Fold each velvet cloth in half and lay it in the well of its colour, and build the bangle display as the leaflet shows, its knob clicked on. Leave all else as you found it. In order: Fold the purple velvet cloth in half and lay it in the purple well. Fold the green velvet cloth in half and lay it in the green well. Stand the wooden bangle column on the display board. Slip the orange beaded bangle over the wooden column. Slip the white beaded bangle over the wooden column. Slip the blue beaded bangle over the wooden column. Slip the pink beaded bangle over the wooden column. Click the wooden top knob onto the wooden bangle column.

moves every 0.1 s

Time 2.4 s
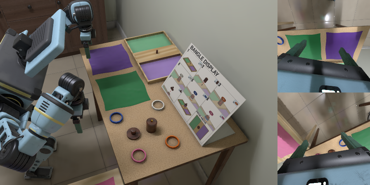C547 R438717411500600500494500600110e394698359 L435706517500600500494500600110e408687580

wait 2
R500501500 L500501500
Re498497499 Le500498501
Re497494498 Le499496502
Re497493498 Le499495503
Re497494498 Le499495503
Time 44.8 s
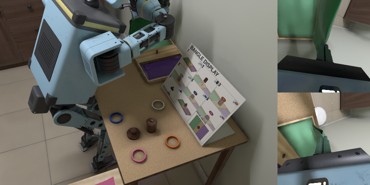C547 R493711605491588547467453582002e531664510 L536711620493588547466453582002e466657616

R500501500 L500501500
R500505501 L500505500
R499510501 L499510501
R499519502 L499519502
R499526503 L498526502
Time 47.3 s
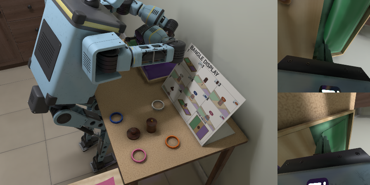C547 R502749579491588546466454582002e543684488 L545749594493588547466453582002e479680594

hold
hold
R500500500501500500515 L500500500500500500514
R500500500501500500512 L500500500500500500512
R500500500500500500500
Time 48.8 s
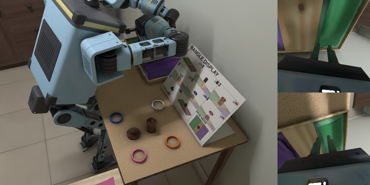C547 R503733573493593537467463587029e546671486 L545734589494593537464464586032e478671599

R511477463492501499500 L484486495492489499540
R514482454493501499500e510482467 L480493494493486498529
R516486450494501499500e510483460 L478495495495485498500
R516486450494501499500 L477496495495485499500
R515486449494501500500 L477497494495484499500
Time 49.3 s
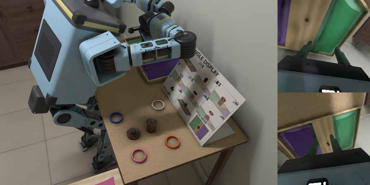C547 R510723549496597525467475591040e550662468 L534729587490597524443475578076e471669610

R515485449494501500500 L478496494495484498500
R515486449494501499500e501489452 L478497494495485497500
R515486449494501499500e498489452 L479497495496485497500
R515486449494502500500 L479496495496484497500
R515486449495502500500 L479496494496484497500
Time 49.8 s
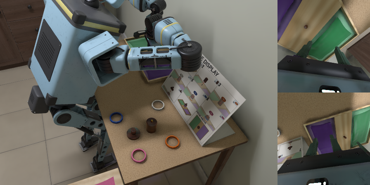C547 R518715522498599516469484594040e550657442 L522727584490599512421485559076e463670620

R516485449495501499500 L479496495496485497500
R516485449494501499500e484497451 L478496495496485497500
R515485450494501499500e481497452 L479496495496484496500
R515486450494501500500e478500452 L479496495497484496500
R515486451494501500500 L480496495497485496500
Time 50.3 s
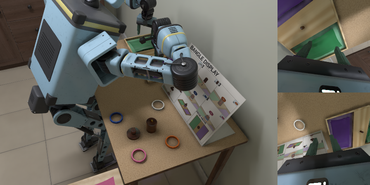C547 R526707495499600507471494596040e540656415 L511725581495600503406495535076e454671629

R514487454495501500500 L482497496497486496500
R510490465496500499500 L487497497498490497500
R507494478497500499500 L491499498499494498500
R504498490 L496500500500497499500
R502500497 L499500500
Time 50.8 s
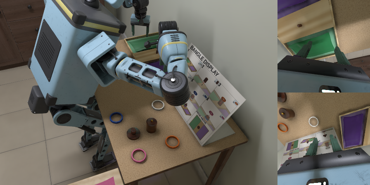C547 R530703479500600501472499596040e532659402 L504724580501600500402501519076e448671633

hold
hold
hold
B498498495
B495493487
B492488478
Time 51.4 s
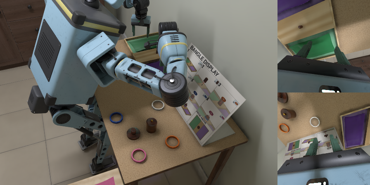C547 R530703476500600500473500596040e530659399 L506724577500600500402500521076e450671631

B489483470
B485479462
B482476454
B480473448
B478470442
